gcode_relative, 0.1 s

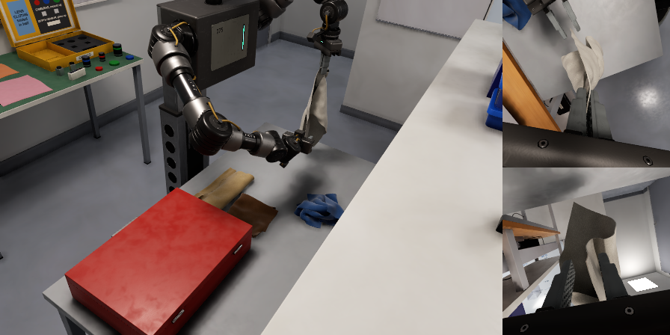R 479 53 150, -15 95 -27, -99 -16 1, 32. L 461 140 392, 0 0 -100, -85 53 0, 3. Base. Camera 1027 -1113 941, -45 66 -60, 80 60 7

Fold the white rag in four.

T1 G91 G1 X-0.4 Y1.2 Z0.0
T2 G91 G1 X0.0 Y0.0 Z0.0 A0.0 B0.0 C0.0 S0.0
